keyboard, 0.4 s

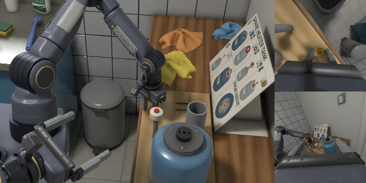R -97 600 539, 70 14 70, 67 21 -71, 110. L 65 982 1016, -1 100 0, -67 0 75, 40. Base. Camera 1773, 1 66 75, 100 -2 0

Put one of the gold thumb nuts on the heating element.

L> f2 x40
